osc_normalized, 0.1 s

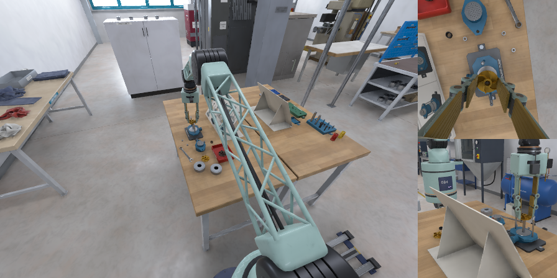R 1080 -47 140, 0 0 -100, 34 94 0, 49. Camera 59 182 858, 70 -25 -66, -34 -94 0

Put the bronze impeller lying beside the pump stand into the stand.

[0.001, 0.001, -0.054, 0.000, 0.000, 0.000, 0.54]
